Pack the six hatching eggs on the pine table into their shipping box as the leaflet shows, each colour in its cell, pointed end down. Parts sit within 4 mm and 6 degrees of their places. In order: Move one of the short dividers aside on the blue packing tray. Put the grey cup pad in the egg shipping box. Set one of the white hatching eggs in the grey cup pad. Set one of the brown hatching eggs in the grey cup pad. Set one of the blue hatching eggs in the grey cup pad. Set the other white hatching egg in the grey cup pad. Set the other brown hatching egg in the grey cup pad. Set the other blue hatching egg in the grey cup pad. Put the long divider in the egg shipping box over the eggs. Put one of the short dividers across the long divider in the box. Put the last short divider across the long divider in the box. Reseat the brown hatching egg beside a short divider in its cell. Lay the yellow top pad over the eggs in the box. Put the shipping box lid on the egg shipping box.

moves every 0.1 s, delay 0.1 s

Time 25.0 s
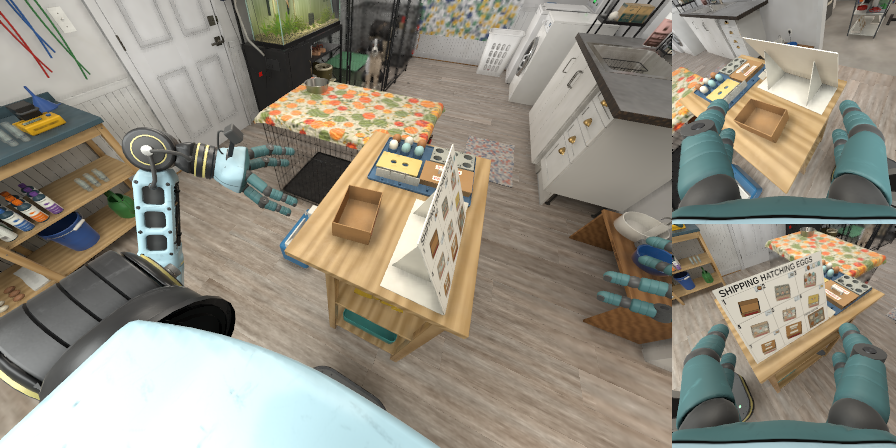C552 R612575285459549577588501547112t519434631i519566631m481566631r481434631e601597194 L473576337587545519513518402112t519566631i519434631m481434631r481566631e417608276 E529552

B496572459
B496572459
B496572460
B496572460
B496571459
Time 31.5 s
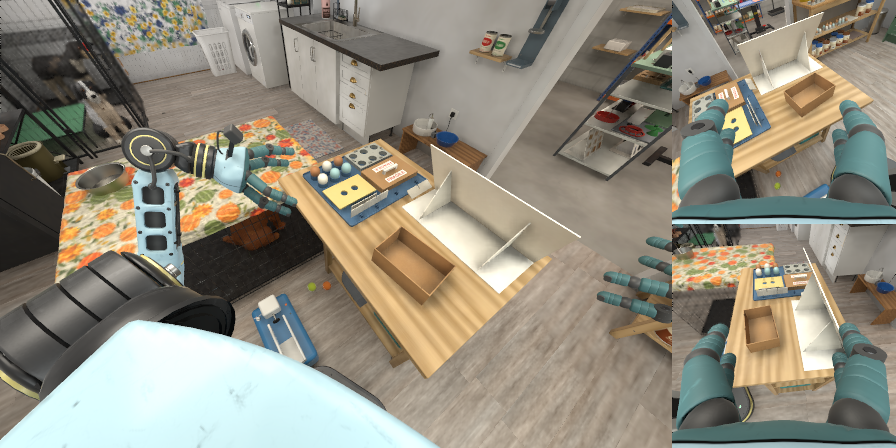C553 R612575284459549577588501547112t519434631i519566631m481566631r481434631e601597194 L473576337587545519513517402112t519566631i519434631m481434631r481566631e417608275 E529552

B503506493
B503506494
B503505495
B502504495
B501503496
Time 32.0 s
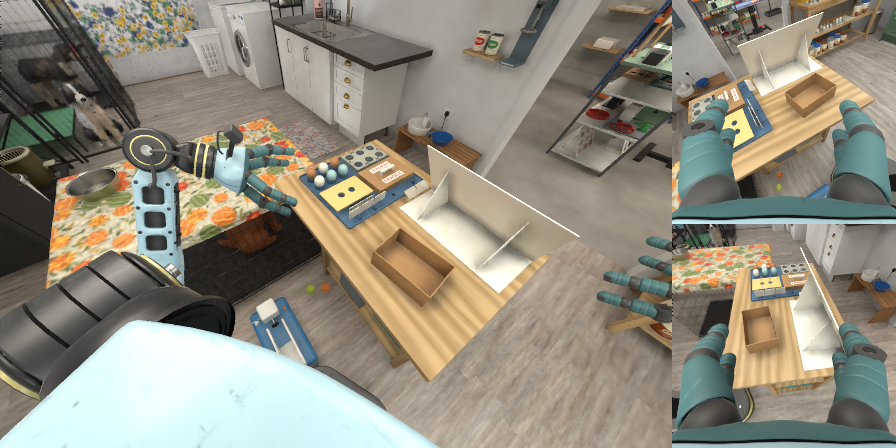C553 R612575284459549577588501547112t519434631i519566631m481566631r481434631e601597194 L473576337587545519513517402112t519566631i519434631m481434631r481566631e417608275 E529552

B501503497
B501502498
hold
hold
hold
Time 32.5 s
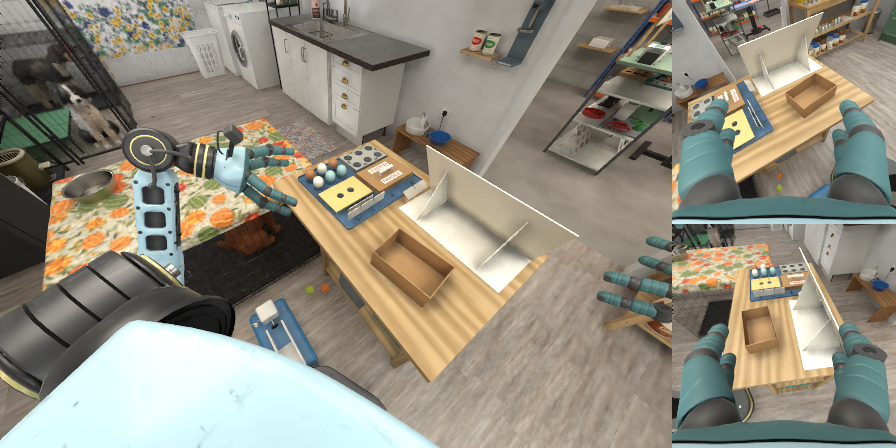C553 R612575284459549577588501547112t519434631i519566631m481566631r481434631e601597194 L473576337587545519513517402112t519566631i519434631m481434631r481566631e417608275 E529552

hold
hold
hold
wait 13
B502499496
B507496483
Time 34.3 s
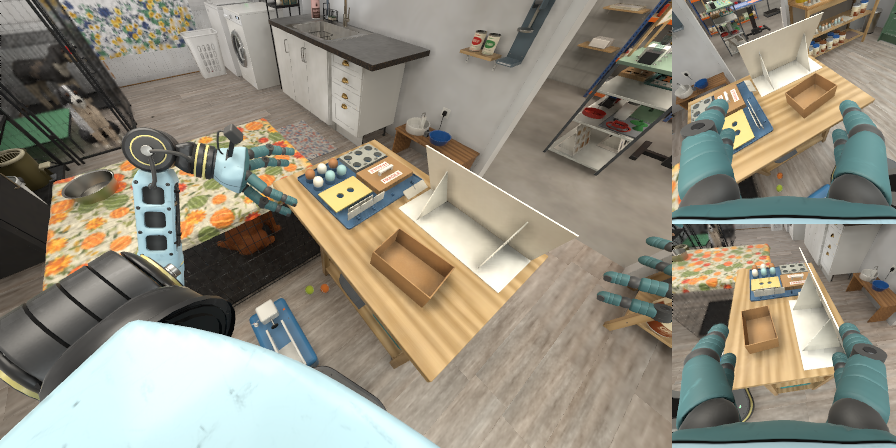C552 R612575284459549577588501547112t519434631i519566631m481566631r481434631e601597194 L473576337587545519513518402112t519566631i519434631m481434631r481566631e417608276 E529552

B515491465
B520487452
B521486449
B518488456
B512493472
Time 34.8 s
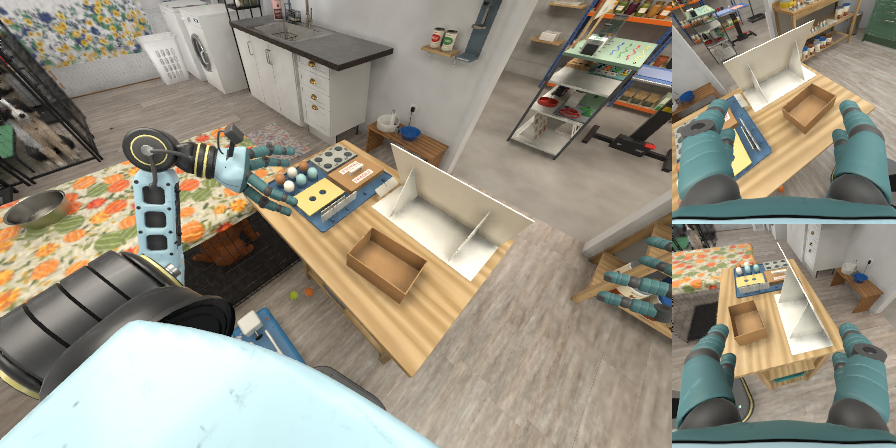C553 R613575284459549577588501547112t519434631i519566631m481566631r481434631e601597193 L473576337587545519513517402112t519566631i519434631m481434631r481566631e417608275 E529552

B505498489
B502501498
B503501497
B505501494
B507501491
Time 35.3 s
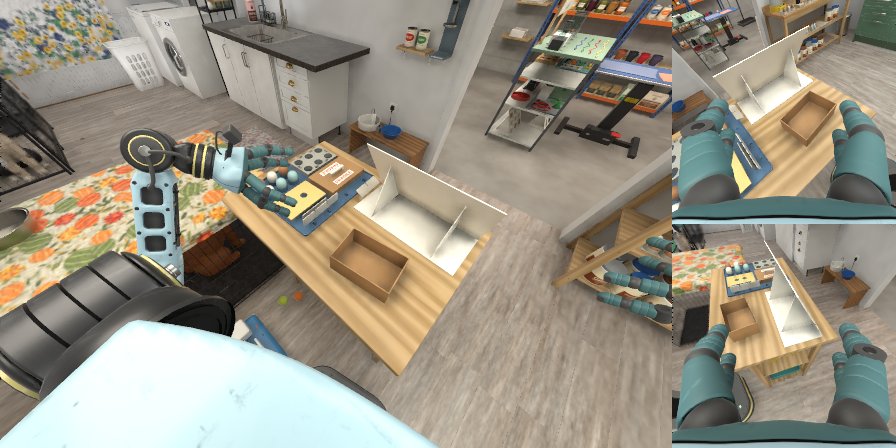C552 R613575284459549577588501547112t519434631i519566631m481566631r481434631e603597194 L473575337587545519513518402112t519566631i519434631m481434631r481566631e419608277 E529552

B509501490
B510501489
B510501489
B509501490
B507501491
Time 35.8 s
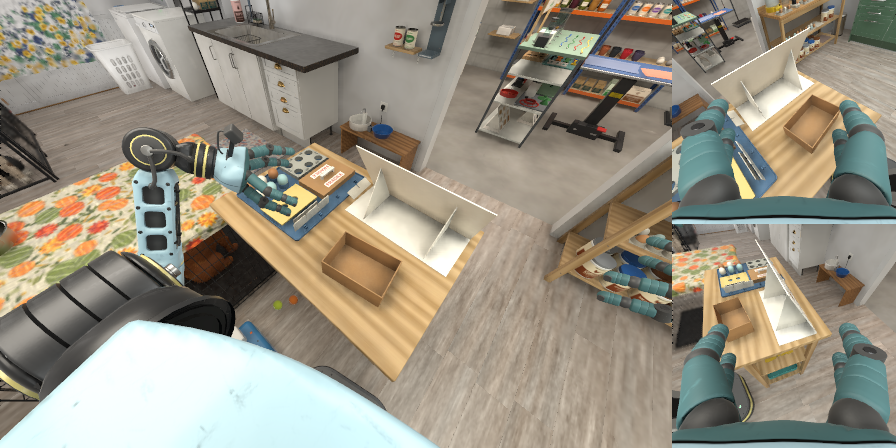C553 R612575284459549577588501547112t519434631i519566631m481566631r481434631e601597194 L473576337587545519513518402112t519566631i519434631m481434631r481566631e417608275 E529552

B506501493
B504501495
hold
hold
hold
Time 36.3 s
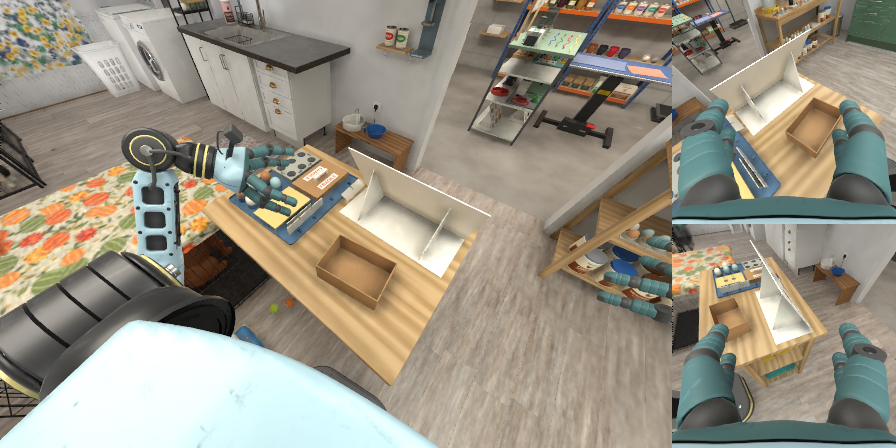C553 R612575284459549577588501547112t519434631i519566631m481566631r481434631e601597193 L473576336587545519513517402112t519566631i519434631m481434631r481566631e417608275 E529552

hold
hold
hold
hold
hold
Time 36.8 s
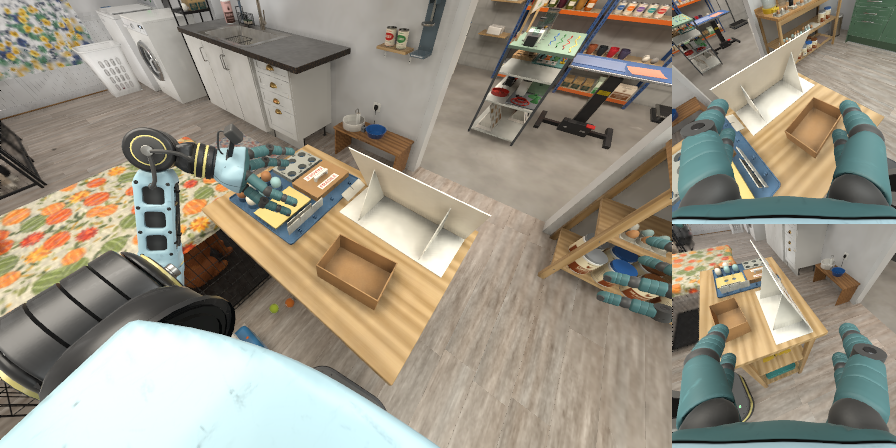C553 R612575284459549577588501547112t519434631i519566631m481566631r481434631e601597194 L473576337587545519513517402112t519566631i519434631m481434631r481566631e417608275 E529552

hold
hold
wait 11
B505498493
B515494477
B525490462
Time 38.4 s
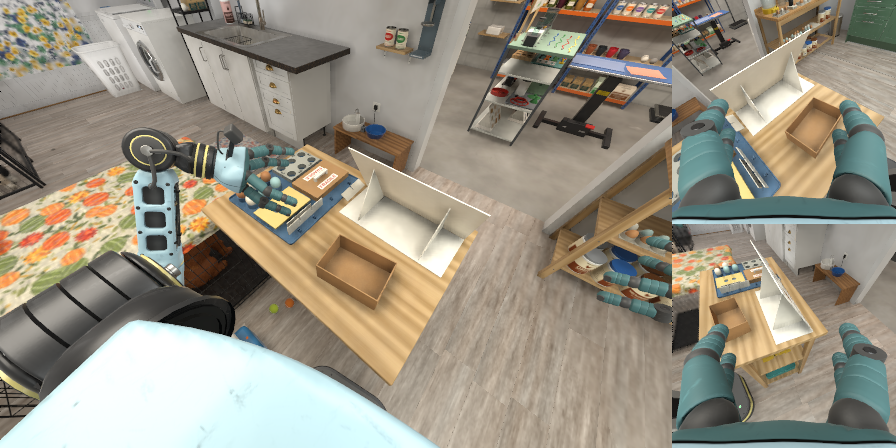C552 R613575285459549577588501547112t519434631i519566631m481566631r481434631e602597194 L473575337587545519513518402112t519566631i519434631m481434631r481566631e418608276 E529552

B528488457
B524490464
B513494481
B504499494
B501501497
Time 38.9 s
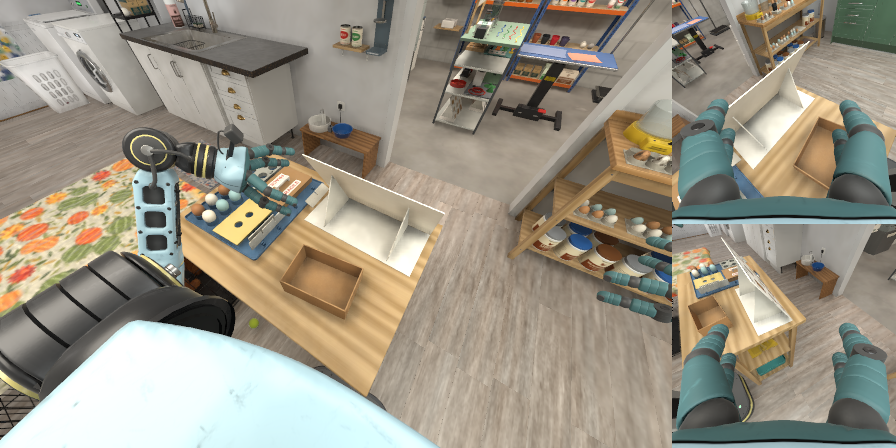C553 R612576284458549577588502547112t519434631i519566631m481566631r481434631e598597191 L472576336587546519513517402112t519566631i519434631m481434631r481566631e414608273 E529552

B502502494
B504503490
B507503487
B509503486
B509503485
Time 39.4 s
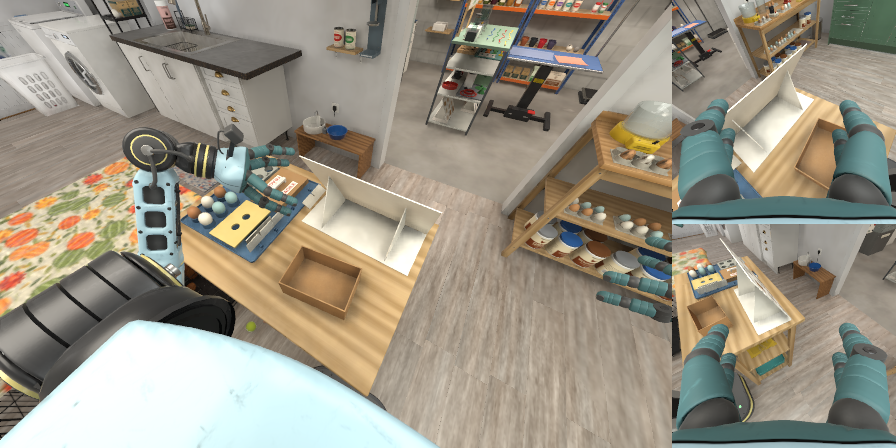C552 R613575285459549577588501547112t519434631i519566631m481566631r481434631e602597194 L473576337587545519513518402112t519566631i519434631m481434631r481566631e417608276 E529552

B509504484
B508504484
B508504485
B507503487
B506502489
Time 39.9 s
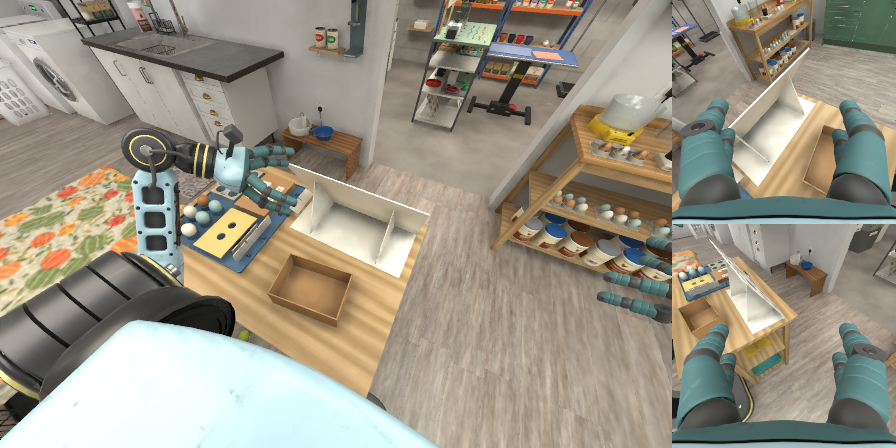C552 R612575284459549577588501547112t519434631i519566631m481566631r481434631e601597194 L473576337587545519513518402112t519566631i519434631m481434631r481566631e418608276 E529552

B505502492
B503501495
hold
hold
hold
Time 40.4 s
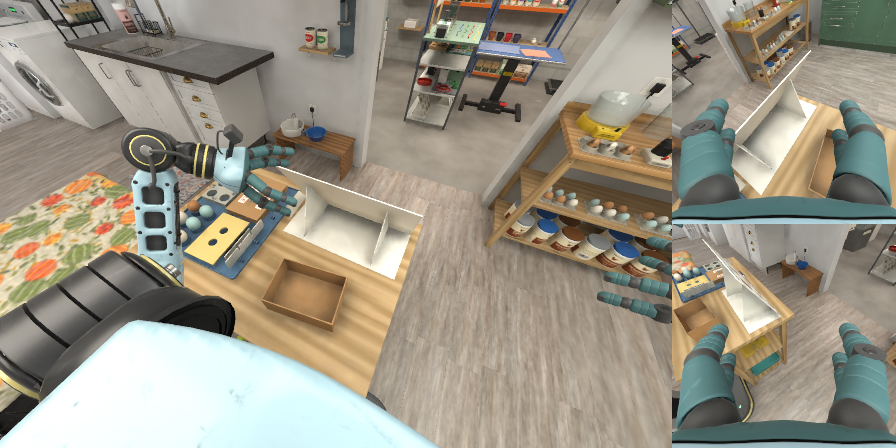C553 R612575284459549577588501547112t519434631i519566631m481566631r481434631e601597193 L473576336587545519513517402112t519566631i519434631m481434631r481566631e417608275 E529552

hold
hold
hold
hold
hold
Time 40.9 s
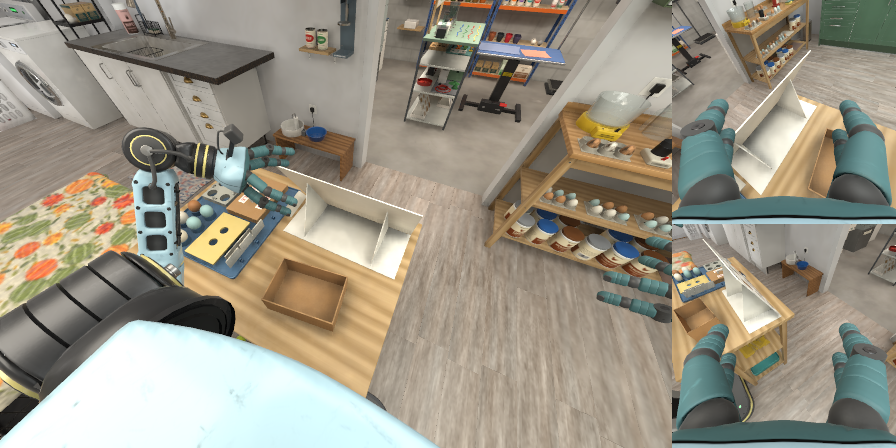C552 R612575284459549577588501547112t519434631i519566631m481566631r481434631e601597194 L473575337587545519513518402112t519566631i519434631m481434631r481566631e417608276 E529552

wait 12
B500500499
B500500490
B500500474
B500500457
B500500445
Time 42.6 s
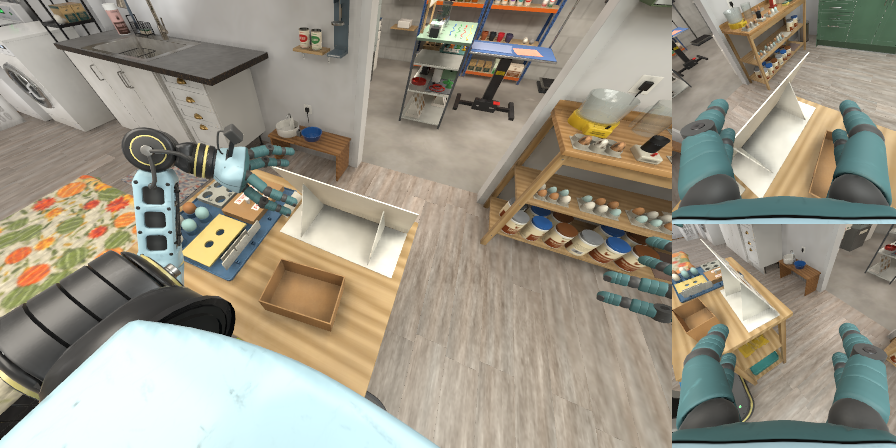C553 R612575284459549577588501547112t519434631i519566631m481566631r481434631e601597191 L473576337587545519513517402112t519566631i519434631m481434631r481566631e419608277 E529552

B500500439
B500500438
B500500444
B500500456
B500500473
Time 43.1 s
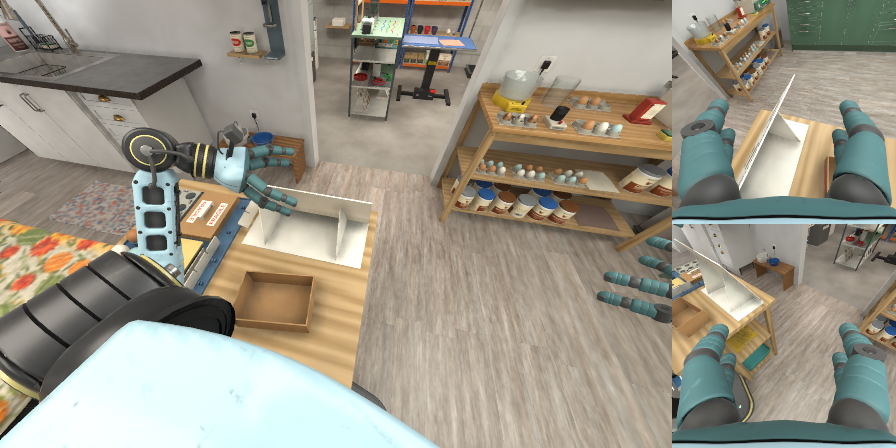C552 R612575284459549577588501547112t519434631i519566631m481566631r481434631e601597194 L473575337587545519513518402112t519566631i519434631m481434631r481566631e417608276 E529552

hold
hold
B500500500
E512498
E538495
